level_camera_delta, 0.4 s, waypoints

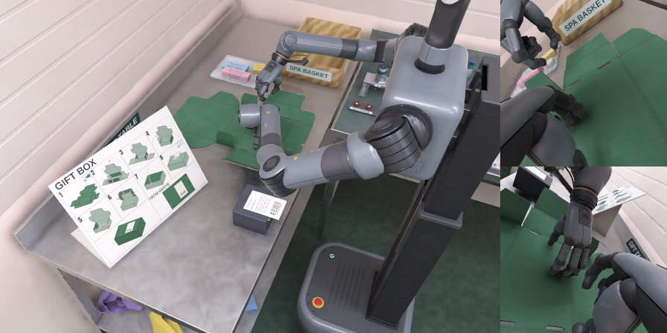R 65 1012 1289, -8 99 -7, -72 -10 -69, 28, tips 17 16 108, 27 77 109, 6 43 75, -13 40 67. L 26 1082 1143, -1 100 2, -13 2 -99, 80, tips 16 4 123, 28 -92 125, 6 -93 124, -17 -95 121. Base. Camera 1099, 0 74 67, 100 0 0

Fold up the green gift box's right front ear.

R592537509499500499501t500500500i500500500m500500500r500499500 L499519496500500499498t501496501i500499500m500498501r500500500 B500500500
